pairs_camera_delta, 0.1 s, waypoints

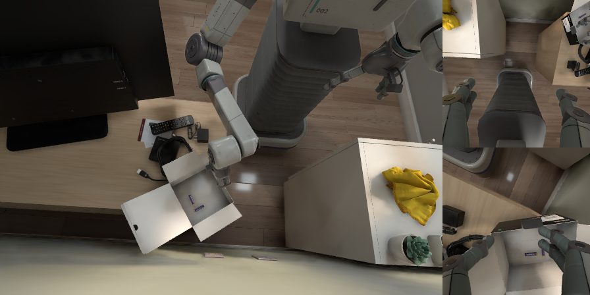R -16 87 868, -9 32 94, 41 87 -25, 72, tips 0 -45 145, 12 44 147, -12 44 147. L 358 -156 643, -9 32 94, -99 -8 -7, 126, tips 0 75 145, 12 -74 147, -12 -74 147. Camera 967, 9 -32 -94

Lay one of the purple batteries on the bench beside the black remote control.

R: position x=-70 y=+94 z=+14 rotation rx=-1.2 ry=+3.0 rz=+8.9 grip=+1 thumb thumb_x=+0 thumb_y=+0 thumb_z=+1 index index_x=+0 index_y=+0 index_z=+0 middle middle_x=+0 middle_y=+0 middle_z=+0 | L: position x=+0 y=+0 z=+0 rotation rx=-0.1 ry=+0.0 rz=+0.0
